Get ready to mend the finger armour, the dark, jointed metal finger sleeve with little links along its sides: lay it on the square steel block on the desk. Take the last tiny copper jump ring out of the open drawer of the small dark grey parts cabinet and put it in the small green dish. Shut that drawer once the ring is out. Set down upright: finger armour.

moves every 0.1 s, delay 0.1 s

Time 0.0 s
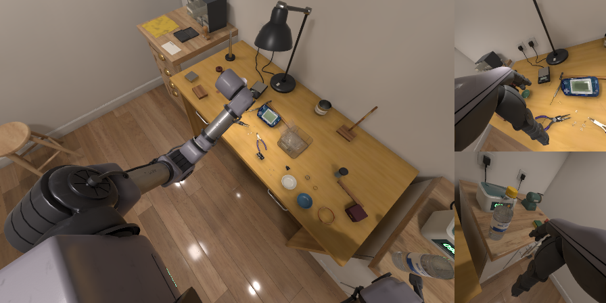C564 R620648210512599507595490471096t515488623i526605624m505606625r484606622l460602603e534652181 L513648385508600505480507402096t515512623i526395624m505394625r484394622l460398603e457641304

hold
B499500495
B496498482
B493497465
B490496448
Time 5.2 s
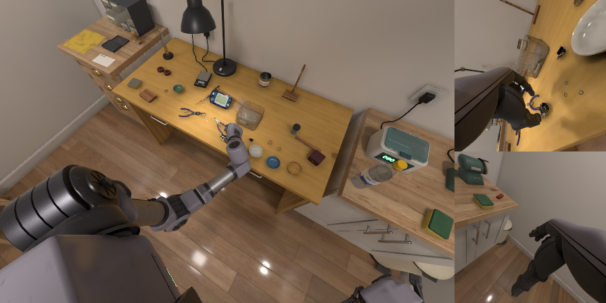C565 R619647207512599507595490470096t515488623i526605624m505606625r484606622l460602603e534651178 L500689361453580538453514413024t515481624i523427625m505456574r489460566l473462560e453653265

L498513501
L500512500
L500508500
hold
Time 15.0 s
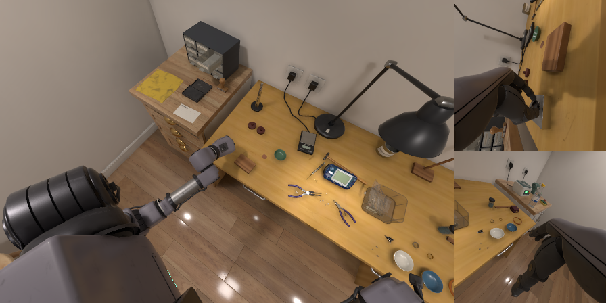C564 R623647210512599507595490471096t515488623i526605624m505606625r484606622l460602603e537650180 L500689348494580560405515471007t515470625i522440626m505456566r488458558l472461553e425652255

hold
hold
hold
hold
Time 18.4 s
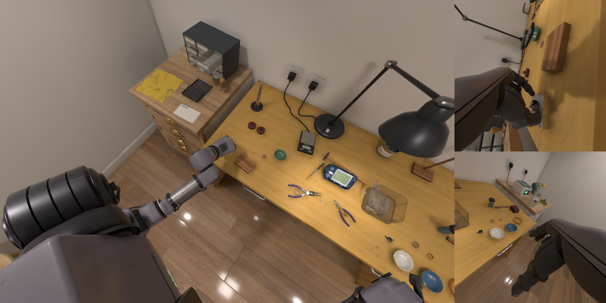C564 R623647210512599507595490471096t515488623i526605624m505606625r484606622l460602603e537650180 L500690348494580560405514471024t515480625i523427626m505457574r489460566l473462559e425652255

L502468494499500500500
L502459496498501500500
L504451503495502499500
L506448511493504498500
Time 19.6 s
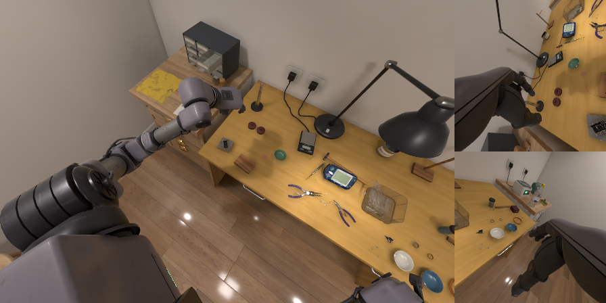C565 R617645208512599507595490469096t515488623i526605624m505606625r484606622l460602603e532648180 L506632361508594534402514485024t516480625i523427626m505457574r489460566l473462559e413628313

L512480526484508495500
L513485524485507495500
L511490520487506496500
L508493514491505497500
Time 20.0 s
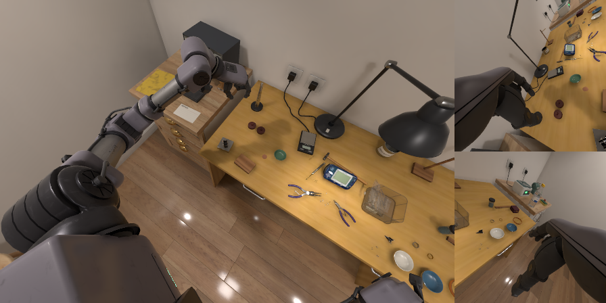C564 R623647210512599507595490471096t515488623i526605624m505606625r484606622l460602603e537650180 L513625371515598510402517490024t516480625i523427626m505457574r489460566l473462559e421618326

L504496507495503498500
hold
hold
hold
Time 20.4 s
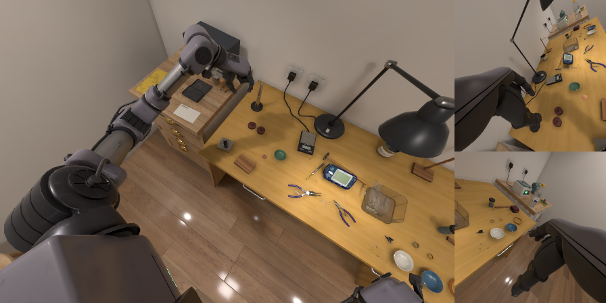C564 R623647210512599507595490471096t515488623i526605624m505606625r484606622l460602603e537650180 L515623374519598501402519493024t516480625i523427626m505457574r489460566l473462559e426616328

hold
B501505500
B504515501
B507527501
B509538501
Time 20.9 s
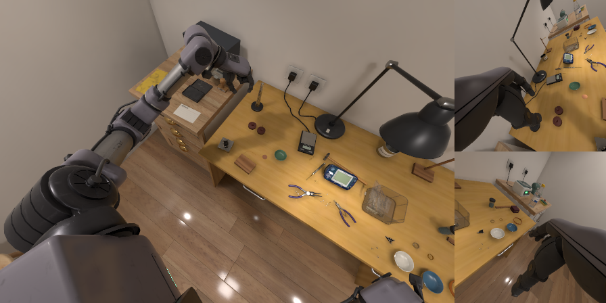C564 R621646209512599507595490471096t515488623i526605624m505606625r484606622l460602603e535650180 L513623374519598501402519493024t516480625i523427626m505457574r489460566l473462559e424616329

B510547501
B512555502
B514560502
B515564502
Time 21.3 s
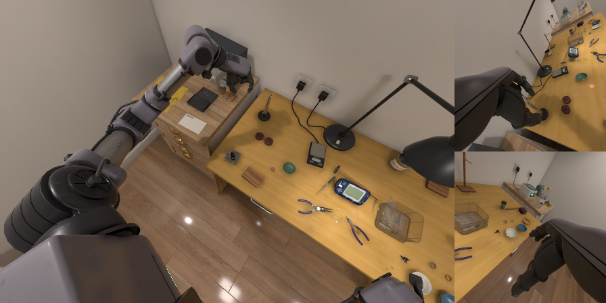C565 R620647211512599507595490471096t515488623i526605624m505606625r484606622l460602603e535650181 L512623375519598501402519493024t516480625i523427626m505457574r489460566l473462559e423617329

B515565502
B515564502
B515563502
B514558502
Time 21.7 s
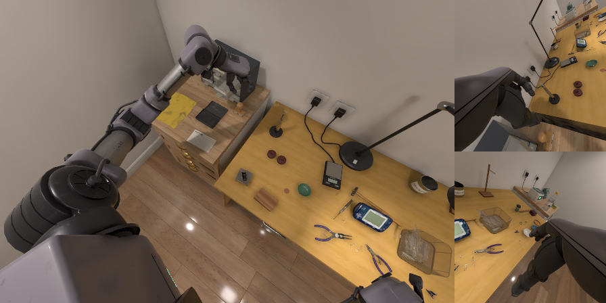C564 R619650216512599507596490472096t515488623i526605624m505606625r484606622l460602603e534654185 L509627378519598501402519491024t516480625i523427626m505457574r489460566l473462559e421620331

B512551502
B510543501
B508535501
B506525501
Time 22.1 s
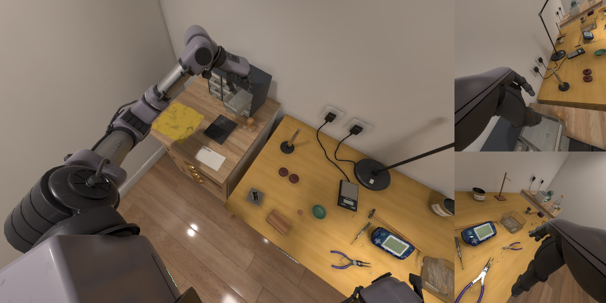C565 R621648211512599507595490470096t515488623i526605624m505606625r484606622l460602603e535651182 L514624376519598501402519494024t516480625i523427626m505457574r489460566l473462559e425618331

B503514501
hold
hold
hold
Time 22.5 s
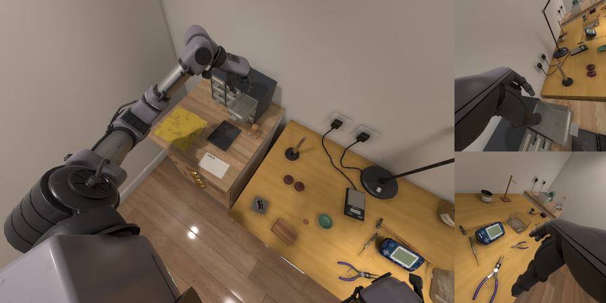C564 R620648209512599507595490470096t515488623i526605624m505606625r484606622l460602603e534651179 L514624374519598501402519494024t516480625i523427626m505457574r489460566l473462559e425617328

hold
hold
hold
hold
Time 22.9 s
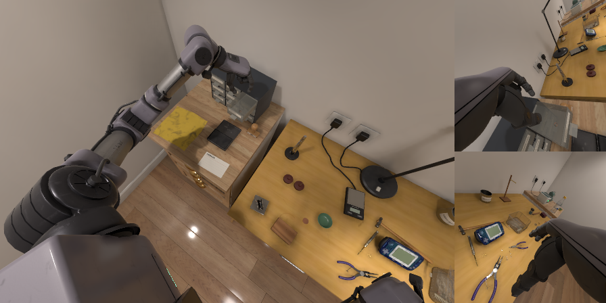C564 R620648209512599507595490470096t515488623i526605624m505606625r484606622l460602603e534651180 L514624374519598501402519494024t516480625i523427626m505457574r489460566l473462559e425617329

Li500499500
Lt500506501i501492501
Lt499517501i502480501
Lt499526499i502474499
Lt500525497i502478497
hold
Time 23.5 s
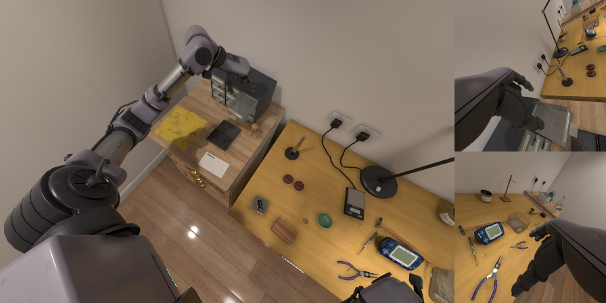C564 R620648209512599507595490470096t515488623i526605624m505606625r484606622l460602603e534651180 L514624374519598501402519494050t515497626i525407627m505457574r489460566l473462559e425617329

hold
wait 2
Lt500498500i500501500
Lt501492502i499506502
Lt502486503
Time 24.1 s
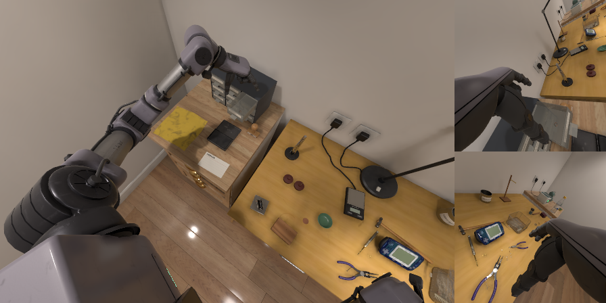C564 R620648209512599507595490470096t515488623i526605624m505606625r484606622l460602603e534651180 L514624374519598501402519494069t515511623i526396625m505457574r489460566l473462559e425617329

Lt502487503i500506502
Lt502487502i500506501
Lt501487501i499506501
Lt501487501i499506501
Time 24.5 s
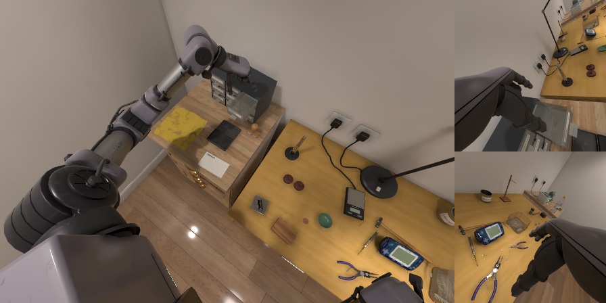C564 R620648209512599507595490470096t515488623i526605624m505606625r484606622l460602603e534651180 L514624374519598501402519494049t517494627i525405627m505457574r489460566l473462559e425617329

Lt501488500i499506501
Lt502488500i500506501
Lt501490500i499506501
Lt501493499i499506500
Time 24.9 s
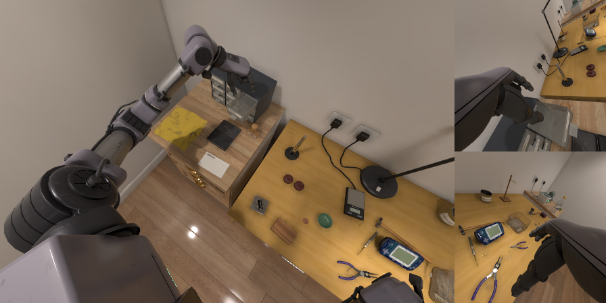C564 R620648209512599507595490470096t515488623i526605624m505606625r484606622l460602603e534651180 L514624374519598501402519494029t519479627i524412628m505457574r489460566l473462559e425617329

Li500506500
L500501500t500498499i499506500
L501506501t501496499i500506500
L501512501t501495499i499506500
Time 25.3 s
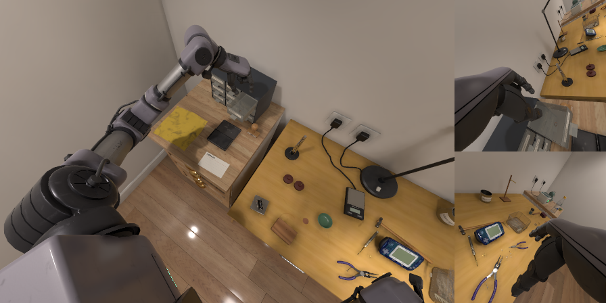C564 R620648209512599507595490470096t515488623i526605624m505606625r484606622l460602603e534651180 L514624374519598501402519494020t520473626i523420629m505457574r489460566l473462559e425617329

L502518501t501495499i499506500
L502522502i499506499
L502519502t500498499i499506499
L501515501501500500500t500499500i499506499
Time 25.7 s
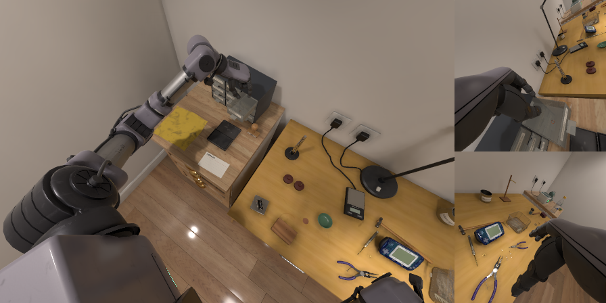C564 R620648209512599507595490470096t515488623i526605624m505606625r484606622l460602603e534651180 L515632375519598501402519494010t521468625i523429628m505457574r489460566l473462559e426621326

L501508501
Li500503500
L500500500i500503500
Li500504500
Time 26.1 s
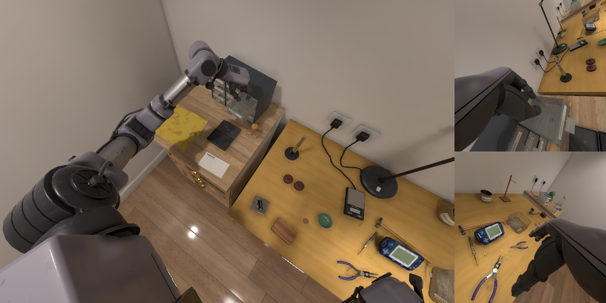C565 R620648209512599507595490470096t515488623i526605624m505606625r484606622l460602603e534651180 L515635375519598501402519494007t521467625i522434628m505457574r489460566l473462559e426623325

L500501500i499505499
L501504502500498500500i499505499
L501509504500495500500i499505499
L501515505500492500500i499504499
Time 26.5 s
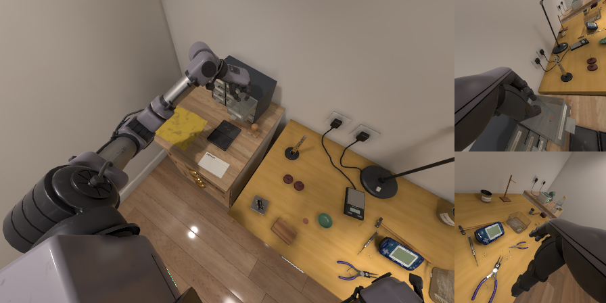C564 R620648209512599507595490470096t515488623i526605624m505606625r484606622l460602603e534651180 L515636375519598502402519492004t521467625i522440627m505457574r489460566l473462559e426623325

L502518506500491500500i499505499
L501520505500493500500
L500519503500496500500
L499517501
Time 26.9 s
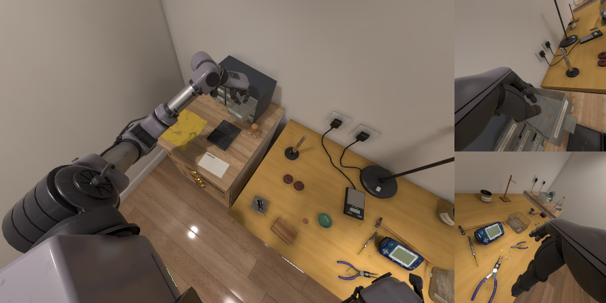C565 R620648209512599507595490470096t515488623i526605624m505606625r484606622l460602603e534651180 L516644378519598503404519481001t521467625i521445626m505457574r489460566l473462559e427627321

L498514500
L499508500
hold
hold
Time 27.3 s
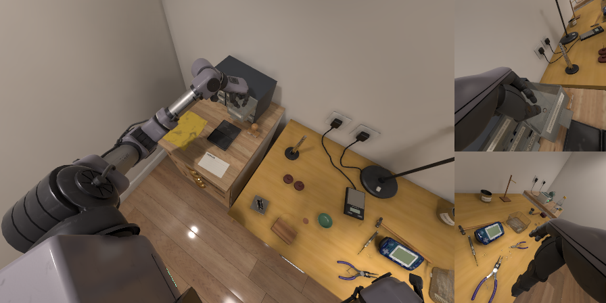C565 R620648209512599507595490470096t515488623i526605624m505606625r484606622l460602603e534651180 L515649378519598504404519481001t521467625i521445626m505457574r489460566l473462559e427629319

L500500499500499500500
hold
hold
L500500500
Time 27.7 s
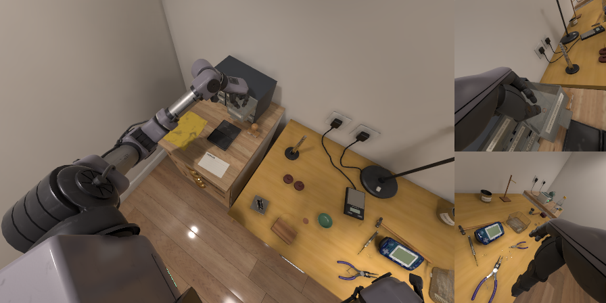C564 R620648209512599507595490470096t515488623i526605624m505606625r484606622l460602603e534651180 L515649378519598504404519480001t521467625i521445626m505457574r489460566l473462559e427629319

hold
L500501500
L500503501
L500505501
L500506500
L500505500
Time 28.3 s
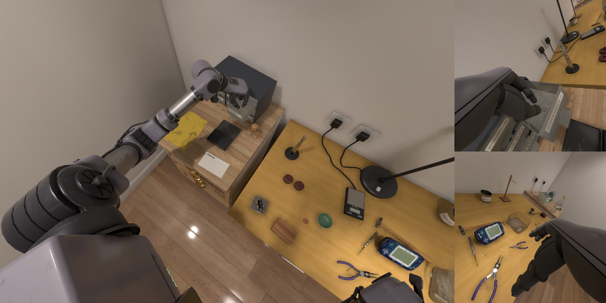C564 R620648209512599507595490470096t515488623i526605624m505606625r484606622l460602603e534651180 L515650378519598504404519480001t521467625i521445626m505457574r489460566l473462559e427630319

L500505500
L500505500
L500505500
L500504500
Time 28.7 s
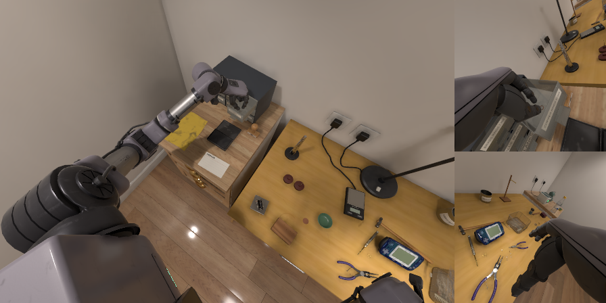C564 R620648209512599507595490470096t515488623i526605624m505606625r484606622l460602603e534651180 L515652378519598504404519480001t521467625i521445626m505457574r489460566l473462559e427631318

L500503500
L500503500
L500500500
hold
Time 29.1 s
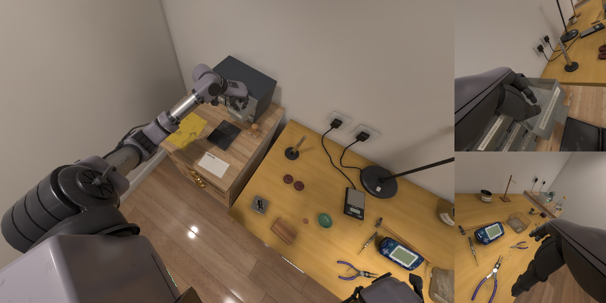C564 R620648209512599507595490470096t515488623i526605624m505606625r484606622l460602603e534651180 L515653378519598504404519480001t521467625i521445626m505457574r489460566l473462559e427631317

hold
hold
hold
hold
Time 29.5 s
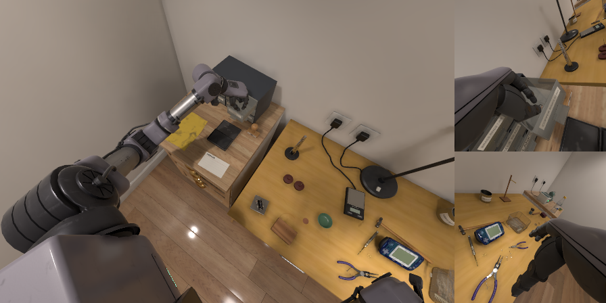C564 R620648209512599507595490470096t515488623i526605624m505606625r484606622l460602603e534651180 L515653378519598504404519480001t521467625i521445626m505457574r489460566l473462559e427631317

hold
hold
L501500500501499498500
L502500500501499496500
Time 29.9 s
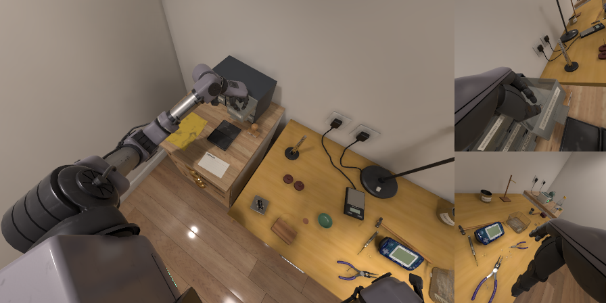C564 R620648209512599507595490470096t515488623i526605624m505606625r484606622l460602603e534651180 L515653378519598504404519480001t521467625i521445626m505457574r489460566l473462559e427631317

L503500500501500495500
L503500501501500494500
L504500501502500493500
L503500500502500493500
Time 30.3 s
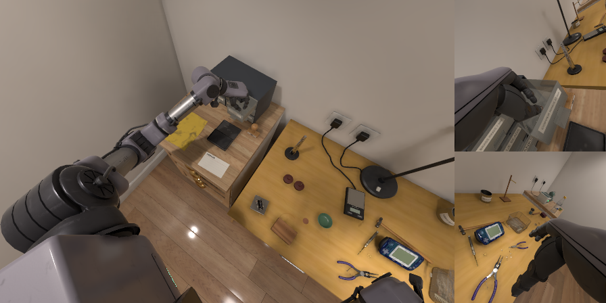C564 R620648209512599507595490470096t515488623i526605624m505606625r484606622l460602603e534651180 L517653378525597505406526480001t521467625i521445626m505457574r489460566l473462559e425631317

L504500500502500492500
L504500501501500492500
L504500501501500494500
L503500500501500495500
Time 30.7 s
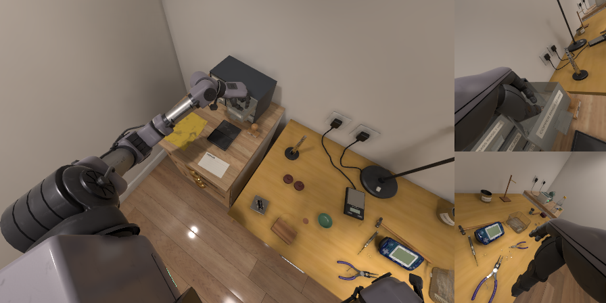C564 R620648208512599507595490470096t515488623i526605624m505606625r484606622l460602603e534651180 L519653378536593508409537480001t521467625i521445626m505457574r489460566l473462559e422631316

L502501500501500496500
L501501500501500497500
hold
L501500500t500501500
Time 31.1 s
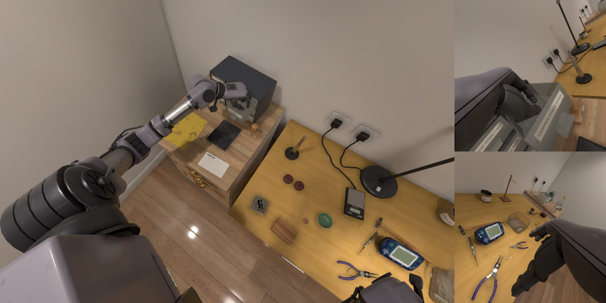C564 R620648209512599507595490470096t515488623i526605624m505606625r484606622l460602603e534651180 L520653379541591509411542481000t521466625i521445626m505457574r489460566l473462559e421631315

Lt500502500
hold
Lt500502500
hold
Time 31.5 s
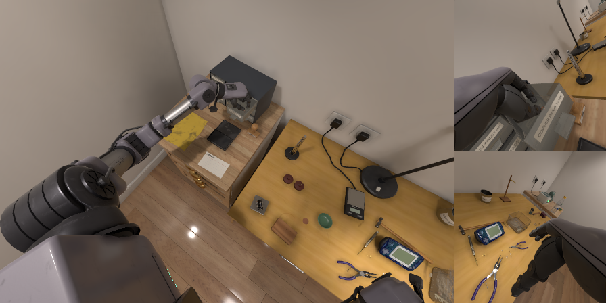C564 R620648209512599507595490470096t515488623i526605624m505606625r484606622l460602603e534651180 L520653379542590509412543481001t521467625i521445626m505457574r489460566l473462559e421631315

hold
hold
L499497500t500500501
L498493499t500498501
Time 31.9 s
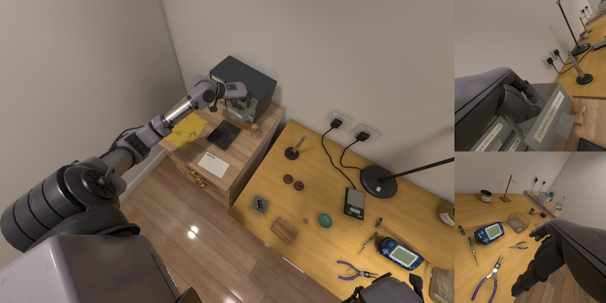C564 R620648209512599507595490470096t515488623i526605624m505606625r484606622l460602603e534651180 L520653379542590509412543481002t521467624i521445626m505457574r489460566l473462559e421631315

L498490499t500498500
L498489500
L498484500
L497482500t500501500
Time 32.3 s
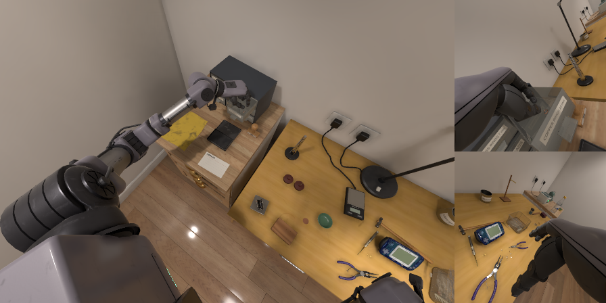C564 R620648209512599507595490470096t515488623i526605624m505606625r484606622l460602603e534651180 L519649378542590509412543481000t521466625i521445626m505457574r489460566l473462559e419629316

L498487500
hold
hold
hold
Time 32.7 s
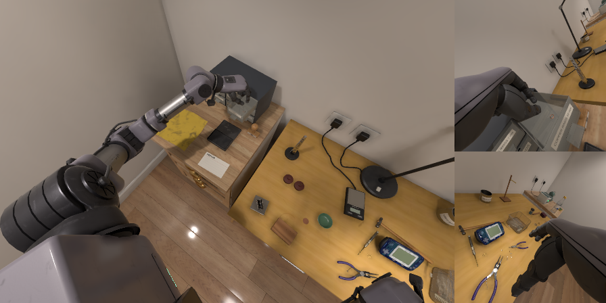C564 R620648209512599507595490470096t515488623i526605624m505606625r484606622l460602603e534651180 L518644378541590509412543481001t521467625i521445626m505457574r489460566l473462559e417627318

L500498498498496503500t497517500i502481503
L501495495497493506500t495524495i504460500
L501493494496491508500t495517488i503468499
L501494495496491508500t497505484i501486496
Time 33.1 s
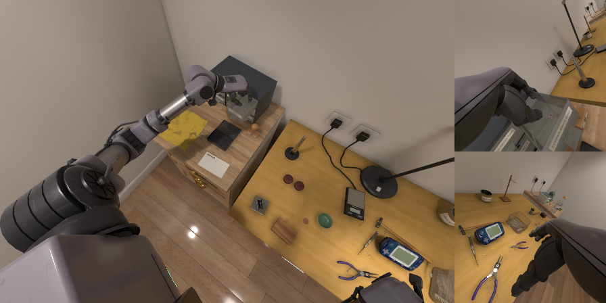C564 R620648209512599507595490470096t515488623i526605624m505606625r484606622l460602603e534651180 L518643377537592509411538475024t518480625i523426628m505457574r489460566l473462559e419628318

L501494496496491508500t499496488i500503492
L501495496496491508500t500492494i500508489
L501496497496491509500t500491498i500509486
L501498497496491509500t500490500i499509491
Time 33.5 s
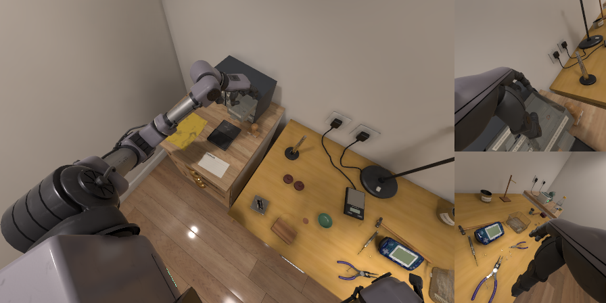C565 R620648209512599507595490470096t515488623i526605624m505606625r484606622l460602603e534651180 L518640375525597507411526461030t516481609i524417619m505457574r489460566l473462559e426632316

L501499498496491509500t500489500i499509495
L501500499496491509500i499510499
L501502500497491508500t500496500i499510500
L501503500497492508500i499511500
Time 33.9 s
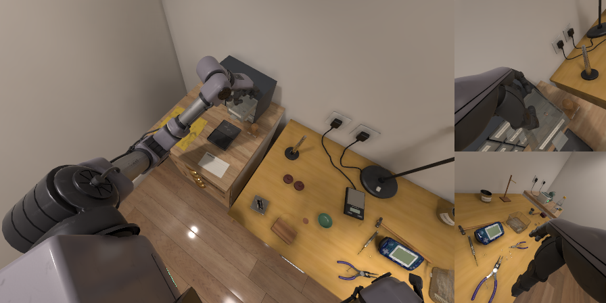C565 R620648209512599507595490470096t515488623i526605624m505606625r484606622l460602603e534651180 L518640374512599504415512448011t516469608i523429610m505457574r489460566l473462559e438635314

L501503500496492508500t500499500i500505500
L502501501497493507500t500498500i500505500
L502500500498495505500t500504499i500503499
Lt500501499i499506498m500500498r500500498l500500498
